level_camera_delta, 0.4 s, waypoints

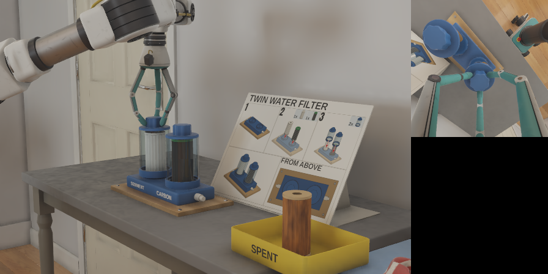R -140 247 1719, -3 100 1, -80 -3 59, 40, tips 0 -26 198, 23 13 199, -23 15 199. Camera 444, 0 17 99, 100 1 0

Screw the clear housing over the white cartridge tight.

R499499501500592500485t500530490i458481481m538473482
